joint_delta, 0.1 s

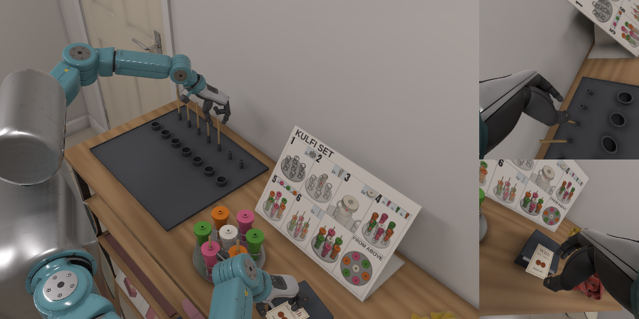R joints 99 76 -101 131 50 -71 75, 444 -318 150, 0 0 -100, 98 -19 0, 55, tips 15 12 124, 21 82 125, 4 82 126. L joints 111 50 -116 75 100 -42 6, 626 330 174, -1 0 -100, -95 31 1, 15, tips 15 -26 125, 15 -68 126, 7 -44 74. Torso joints 338. Base. Camera 99 -749 1083, 37 65 -67, 87 -49 1

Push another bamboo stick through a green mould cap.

R500500500500500500500501t500500500i500500500m500500500 L458485542394559481385501t500500500i500500500m500500500 B500500500
